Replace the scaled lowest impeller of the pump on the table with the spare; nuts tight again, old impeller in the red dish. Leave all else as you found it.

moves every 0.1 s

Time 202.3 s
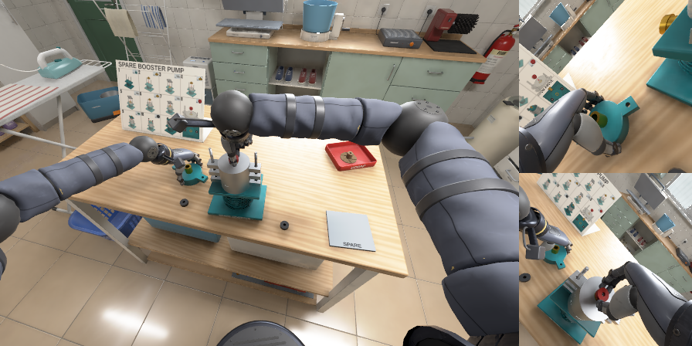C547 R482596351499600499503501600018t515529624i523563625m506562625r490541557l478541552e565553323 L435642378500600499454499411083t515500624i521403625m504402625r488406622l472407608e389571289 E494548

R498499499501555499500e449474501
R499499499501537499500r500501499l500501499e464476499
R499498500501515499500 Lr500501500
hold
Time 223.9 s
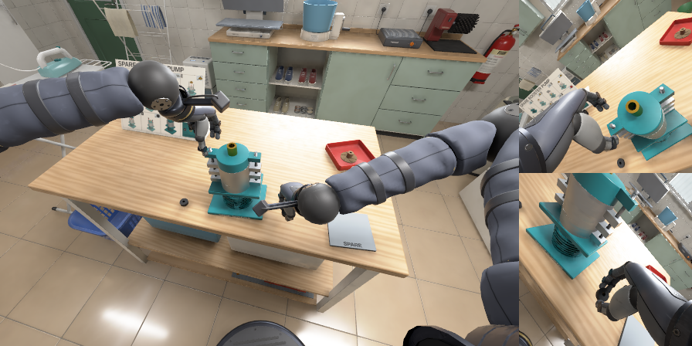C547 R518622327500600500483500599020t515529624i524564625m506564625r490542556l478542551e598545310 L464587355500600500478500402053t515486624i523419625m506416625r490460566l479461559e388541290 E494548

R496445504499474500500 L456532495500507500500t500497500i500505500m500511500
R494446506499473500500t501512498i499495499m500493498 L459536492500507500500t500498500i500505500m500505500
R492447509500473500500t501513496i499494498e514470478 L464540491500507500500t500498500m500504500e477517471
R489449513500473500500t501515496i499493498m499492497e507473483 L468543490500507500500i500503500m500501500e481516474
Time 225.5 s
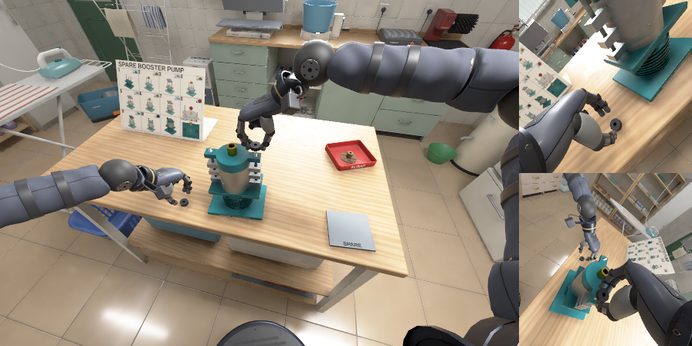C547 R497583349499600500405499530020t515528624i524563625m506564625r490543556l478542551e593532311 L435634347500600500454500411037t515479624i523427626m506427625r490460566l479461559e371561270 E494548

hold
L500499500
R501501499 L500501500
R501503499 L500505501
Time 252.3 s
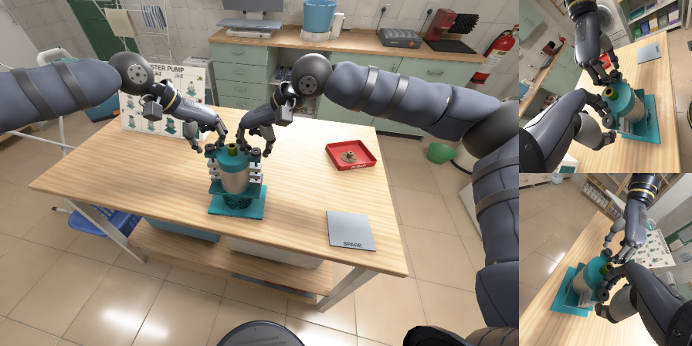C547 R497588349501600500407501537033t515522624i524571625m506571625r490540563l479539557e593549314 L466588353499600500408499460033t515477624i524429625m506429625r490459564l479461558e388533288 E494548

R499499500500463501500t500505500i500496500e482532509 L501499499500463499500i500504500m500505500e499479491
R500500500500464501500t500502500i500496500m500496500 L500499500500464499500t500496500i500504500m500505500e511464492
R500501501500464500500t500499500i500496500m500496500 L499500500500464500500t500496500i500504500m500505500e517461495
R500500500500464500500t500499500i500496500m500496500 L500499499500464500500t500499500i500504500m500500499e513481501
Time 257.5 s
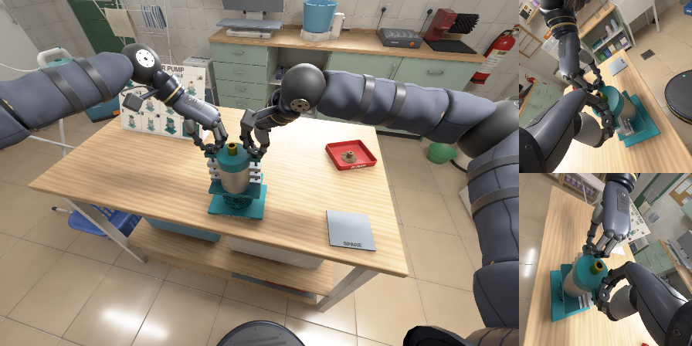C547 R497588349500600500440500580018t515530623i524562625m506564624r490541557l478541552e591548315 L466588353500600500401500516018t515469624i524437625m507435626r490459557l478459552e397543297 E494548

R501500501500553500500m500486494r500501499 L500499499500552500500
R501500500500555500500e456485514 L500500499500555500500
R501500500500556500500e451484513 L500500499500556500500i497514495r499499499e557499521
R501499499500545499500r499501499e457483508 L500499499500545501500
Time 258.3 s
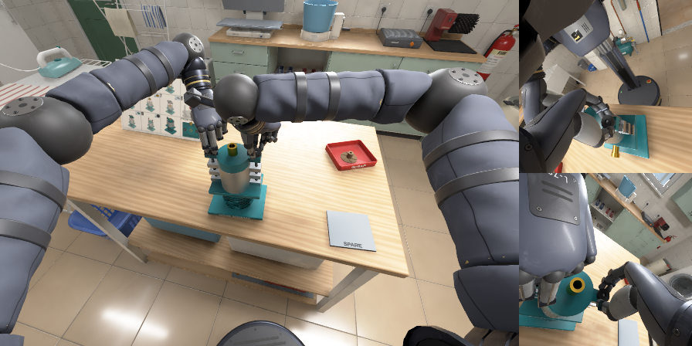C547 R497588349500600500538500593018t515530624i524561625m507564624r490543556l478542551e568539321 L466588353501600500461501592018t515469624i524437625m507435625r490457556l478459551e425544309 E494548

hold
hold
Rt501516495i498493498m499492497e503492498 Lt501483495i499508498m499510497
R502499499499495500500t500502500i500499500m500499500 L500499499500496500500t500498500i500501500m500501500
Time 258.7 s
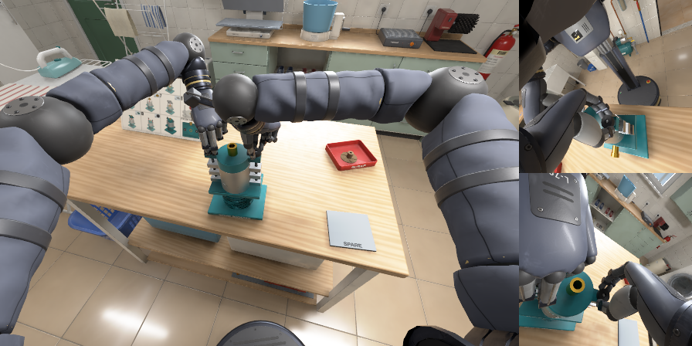C547 R496588349500600500538500593018t515530624i524562625m507564624r490543556l478542551e568538321 L466588353500600499461501592018t515470624i524437625m507435626r490457556l478459551e425544309 E494548

R501499499499477500500t500499500i500501500m500501500e522496495 L500499499500478500500t500501500i500499500m500499500
R501500499500459500500t500498500i500502500m500503500 L500500499500459501500t500502500i500497500m500497500
R501500499500449500500t499497500i500503500m500504500 L500500499500450500500t501503499i500496499m500497499e447499480
R501500499500447501500t498495500i500506500m500506500r500499502l500499501 L500500500500448500500t501506500i500494500m500495500r500501502l500500502
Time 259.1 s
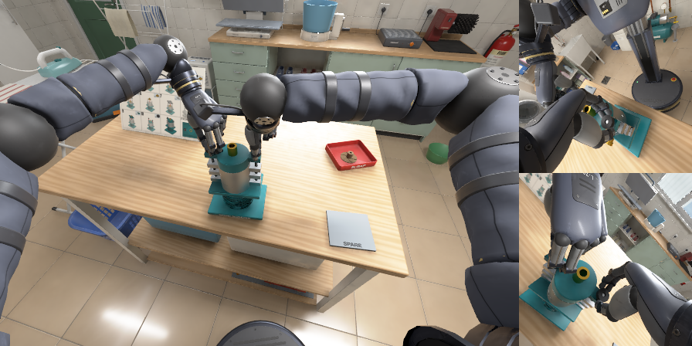C547 R497588349501600500488501599025t516526624i524565625m506567625r490543556l478542551e581539318 L466588353499600500421500562025t514473624i524434625m507432626r490457556l478459551e410544304 E494548

R500500499500448501500i500506500m500503501r500499504l501498503e539511486 L500499500500449499500m500496499r500501504
R500499499500450501500m500502500l501498506 L500499500501451499500m499498500l501502505
R500498499500453501500t500499500r500499506l500499504 L500500499501453499500t500501500r500501506l500501503e465486473
R499499499500454502500 L500500499500455499500l501503504
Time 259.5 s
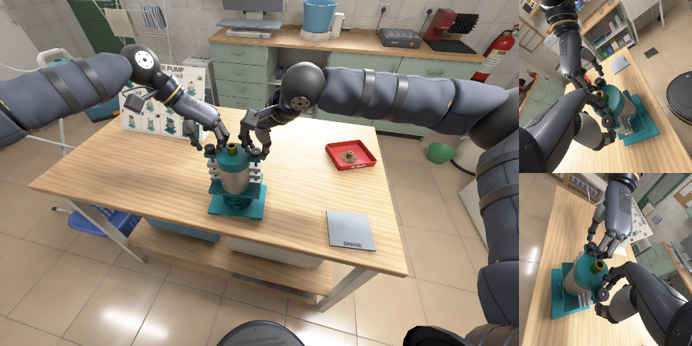C547 R497588349501600499431502572033t515523624i524571625m507570625r490541560l479540555e593543313 L466588353499600500400499502034t515478624i524429625m507429625r490459560l478460555e393540293 E494548

R500499500501456502500t500505500i500495500m500496500r500499506l501499504 L500499500500457499500t500495500i499505500m500505500r500501506l501501504
R500500501501460502500 L501499500501460499500t500496500e491468482
R500500501500462501500i500495500e488524508 L501499500501462499500t500496500i500505500m500505500r500500502
R500499500500463501500t500504500i500495500m500496500l500500501 L500499499500463500500t500497500i500505500m500505500
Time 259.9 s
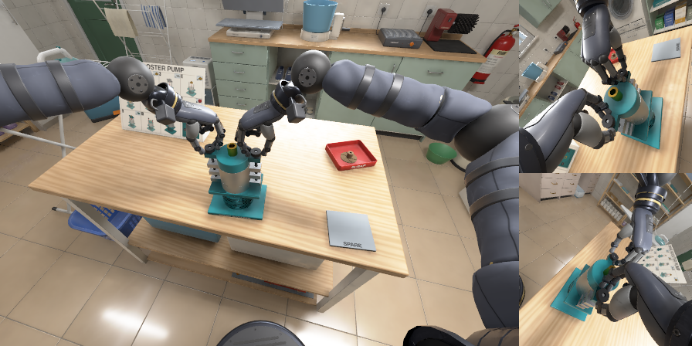C547 R497588349500600500401500510025t515527624i524566625m507567625r490540566l479539559e591552315 L466588353500600500422500437025t515474624i524433626m506433625r490460566l479461559e388527286 E494548

R500500500500464500500t500499500i500495500m500496500 L500500499500464500500t500497500i500500499m500505500
R499500500500465500500i500495500m500496500 L500500500500465500500t500497501i500499500m500501500e514474498
R499500500500475500500t500508498i499496499m500497499r500500499l500500499 L499500500500474499500t500498500i500503500m500502499
R500500500500489500500t502522494i498492497m499494497r500500497l501500498 Lt502486496i499510498m499508496r500500498l500500499
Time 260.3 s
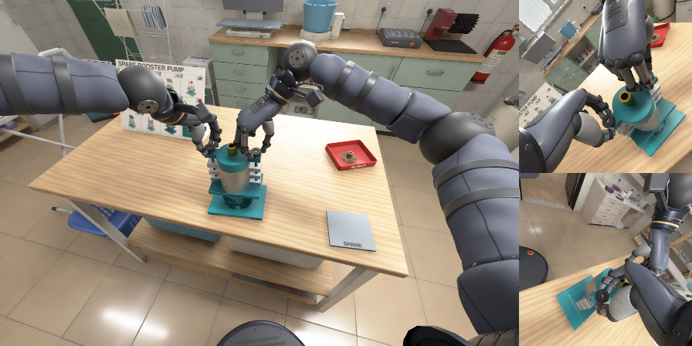C547 R497588349499600500407499463022t515526624i524563626m506563625r490540566l478539560e582556318 L466588353500600500460500408023t515472625i524434626m506435626r490460566l479461559e393517284 E494548

R501500500500508500500t503533488i497487495m499489495l501500497 L501500499500508500500t503474491i498516496m499514494r500500497l500500497
R500500499500525500500t503532487i497485494m499488494r500500497 L501500499500525501500t503475490l501500497
R500500499500534500500t503531487i497484494m500487494r500500497l501501497 L501499499500534500500t502479493i498511497m500510496r500500497
R499499499500536500500i497483494r500500497e523489491 L500499499500536499500t503478492i498512496m500511496r500500497l501499497
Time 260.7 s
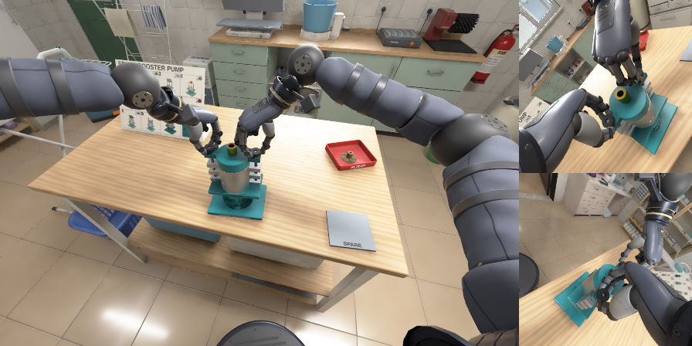C547 R497588349500600500400500491018t515530624i524563625m505563624r490540563l479539556e588555316 L466588353500600500436500423019t515471624i524436626m506437625r490460563l479461556e389523285 E494548

R499499500500537500500r500500497l501501498 L500499499500537499500t503480493i498511496m500510496
R500499500500538500500r500500497l500500498 L500500499500538500500r500500497
R500499500500540500500 L500500499500540500500t502478492i498512496m500511495r500499497l500500498
R500500500500542500500r500501497l500500498e501478498 L500500499500543500500t502475490i498514495m500512494l500500498e517521520
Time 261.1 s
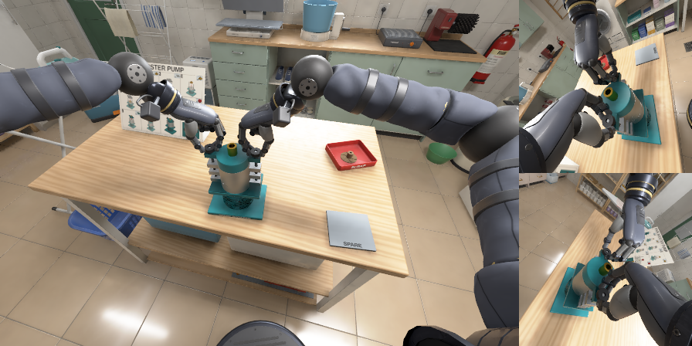C547 R497588349500600500412500547018t514530624i524563625m506563624r490540559l479540554e594549313 L466588353500600500405500470019t516470624i524435626m506437625r490460560l479460554e389537290 E494548

R500500500500544500500 L501499498500545500500t502473489i498516494m500514494r500499497l500499498
R500499500500547500500 L501499498500547500500t502472488i497517494
R500499500500549500500t506531488r500501498l500501499 L500499497500549501500r500499498e540509527
R501499500500551499500 L500499497500551501500l500499499
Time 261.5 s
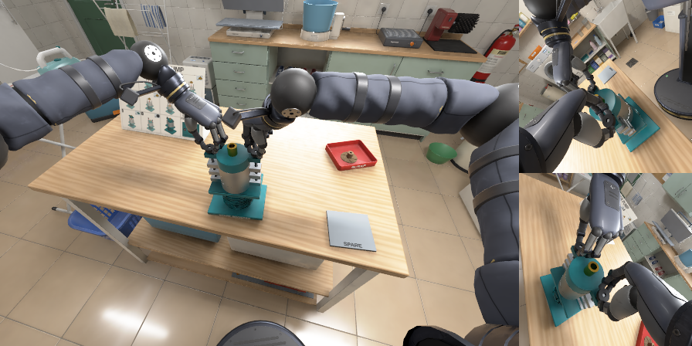C548 R497588348499600499461500592018t511530624i524562625m506563624r490541557l479540552e588541315 L466588353501600500407501538018t517469624i523435625m506438625r490459557l479459552e403543300 E494548

R501499500500552499500e457486513 L499499497500552501500
R500499499500553499500t510531488r500502499l500501499 L498499496500553501500t500472489i499518494m500511495r499499499
R501499499501543499500e460488507 L497499496500543502500e543496513
R501499498500523499500t514531487 L497499497500522502500t496472489m500508496
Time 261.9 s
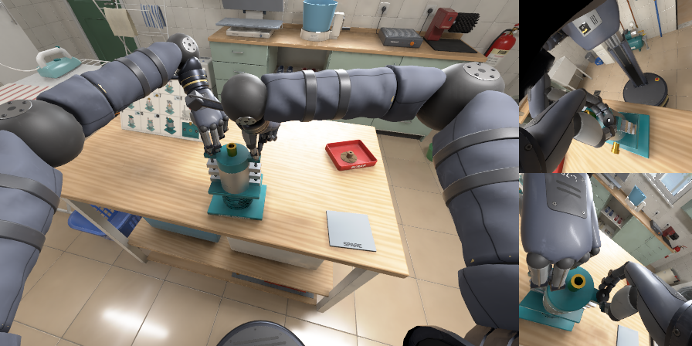C548 R496588348499600500531500595017t507530623i524561625m507563624r490543556l478542551e570536320 L467588353502600500455501590017t520470624i523435626m506441624r490458556l478458551e423544308 E494548

hold
R500499498t516532487m499486494
Lt494471488r500499500
R500499498500500500500t510518495i498492497m499492497 Lt496484495i499510497m500504498
Rt501502500i500499500m500499500 Lt500498500i500501500m500501500r500501500
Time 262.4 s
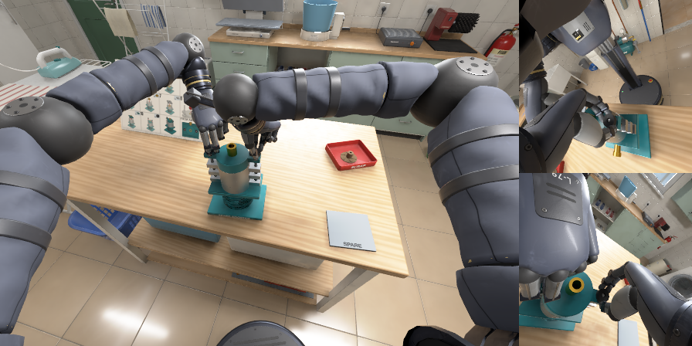C548 R496588349500600500537500593017t508530623i524561625m507563624r490543556l478542551e568536320 L467588353502600500460501592017t520470624i523435626m506441624r490457556l478458551e425544308 E494548

Rt500499500i500501500m500501500 Lt500501500i500499500m500499500r500501500
Rt500498500i500502500m500503500 Lt500502500i500497500m500497500
R500497498t500497500i500503500m500504500 L496496498t500502500i500496500m500496500
R500490499t502493500i499508500m500507500r500499502l500499501 L496490499t499506500i500493500m500490500r500500502l500501501
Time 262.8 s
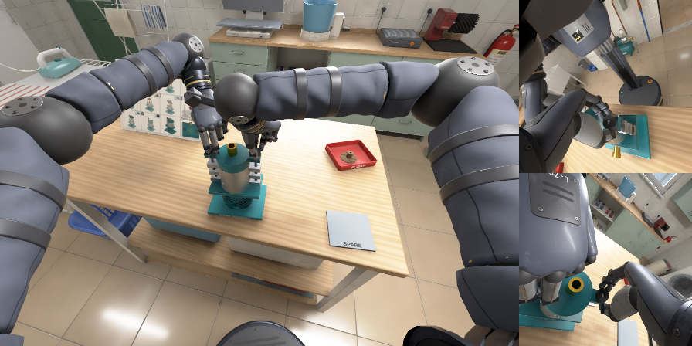C547 R497587349500600500537500593023t507527624i524564626m507566625r490543556l478542551e568536320 L466588353502600499461501592024t520474624i523432626m506438625r490458556l478458551e425544309 E494548

R502485498t505492500i499510499m500508500r500498504l500499504e502489497 L495485500500495502500t497507500m501488500r500500504l500501504
R508486497t506495500m500504500r500496505l501498506e507482494 L493484501500484501500t496505500m501489500r500501503l501502506
R517492494t505496500i500505500m499504500r500498506e517483492 L488488502500473501500m500496501r500501506
R528499490t503489501i500511501m499510501l500500502e529493491 L481493503500465501500t498500500l500500502
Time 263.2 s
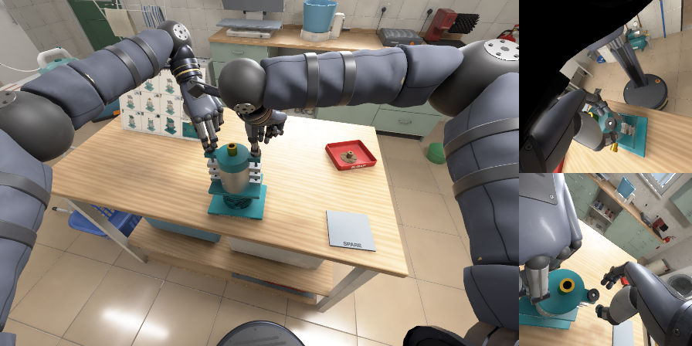C547 R501582348500600500537500593038t513520624i523574625m507573625r490540561l479540556e572530318 L463582353500600499441500581039t516480624i523427626m506425625r490459560l479461556e418541307 E494548

R538506488t502481501i500518501m500519501r500501503l500500502e538502489 L478497504500461500500r500501505l500500502
R543512486500499500500t501475500i500524500m500524500r500500502e544506486 L477500504501460500500m500501500
R544514486t501476498i500520499m500524499r500500502 L477502503500460500500r500500502l501501503
R541515486499499500500i500512499m500516499r500500502l500500502 L477503503500460499500i501501500r500500501e456498470
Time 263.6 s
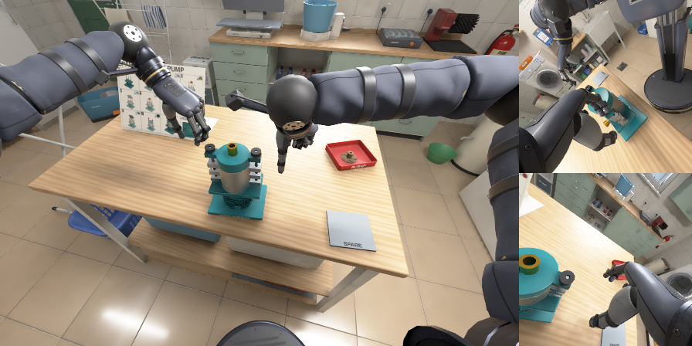C547 R518586342499600501536500593088t515495624i524599626m506598626r490540564l478540558e590532312 L453581355499600499406500534038t516480624i523427626m506427625r490460565l478461558e398541297 E494548

R534514489i500507499 L477505503500461499500t499507500i501493500m500492500e461495469
R524510492 L477506504500461500500t499516500i500484500m500484500
R514506496 L477507504500460500500t500523500i500477500m500477500
R505503498500500499500 L477508504501460500500t500526499i500475499m500474500
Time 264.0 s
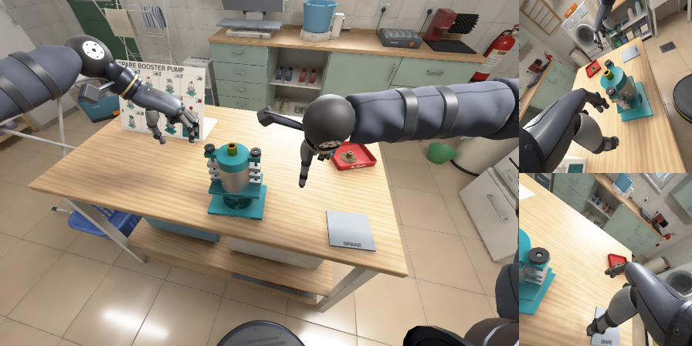C547 R529591338499600500536500593096t515488623i524604625m506606625r490540566l478540559e601535307 L445584357500600499402500482058t515489625i524416626m506416626r490460566l479461560e383539285 E494548

Rl501499500 L478509503500460500500t500519498i500483498e479492473
L480511503500461500500i500491498e485488477
L484512503500464500500
L490512502500470500500
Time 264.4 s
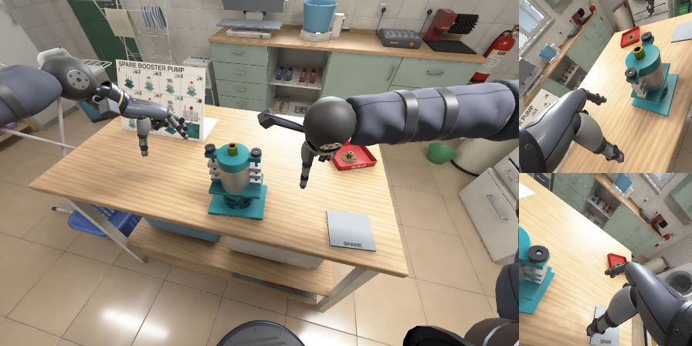C547 R530591338500600500536500593096t515487623i524604625m506606625r490540566l479539559e601536307 L435589359500600499433500426096t515512623i524398625m506394626r490460566l479461560e376535275 E494548

R501500501 L495509501500479500500
L497504500500489500500
L499501500
hold
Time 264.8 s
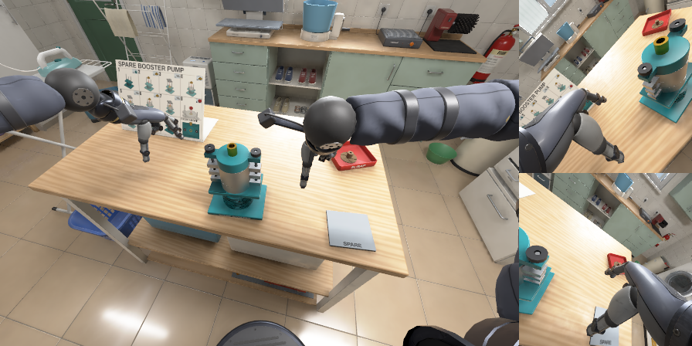C547 R530591338500600500536500593096t515487623i524604625m506606625r490540566l479539559e601536306 L433591359501600500449500414096t515512623i524397625m506394626r490460566l479461560e375534273 E494548

hold
hold
hold
hold
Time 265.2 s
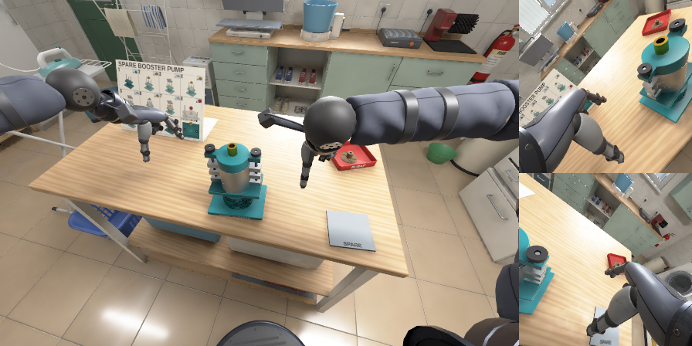C547 R530591338500600500536500593096t515487623i524604625m506606625r490540566l479539559e601536307 L433591359500600500449500414096t515512623i524397625m506394626r490460566l479461560e375534273 E494548

hold
hold
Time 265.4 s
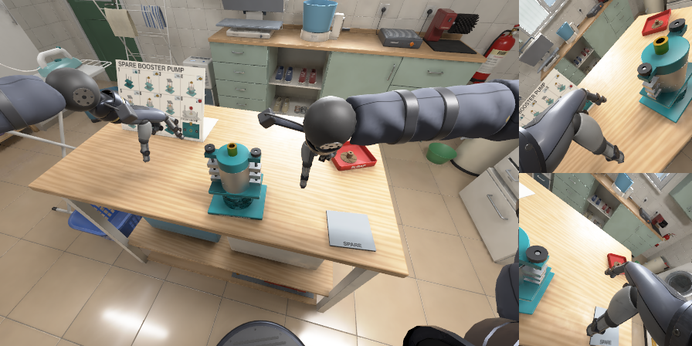C547 R530591338500600500536500593096t515487623i524604625m506606625r490540566l479539559e601536307 L433591359500600500449500414096t515512623i524397625m506394626r490460566l479461560e375534273 E494548

hold
hold
hold
hold
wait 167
done
